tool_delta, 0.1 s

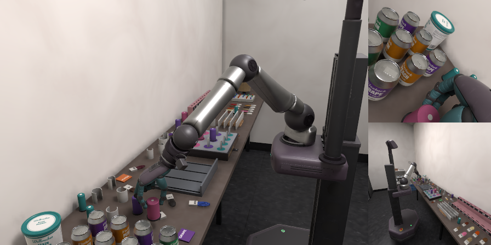R -116 544 807, 0 100 0, -99 0 -16, 34, tips 15 21 124, 24 70 126, 6 70 125, -10 40 60, -21 40 54. Base. Camera 642, -1 33 94, 100 3 0

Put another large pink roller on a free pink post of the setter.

R446476464500500505485t501515497i499493499m500494498r500501498l500501498
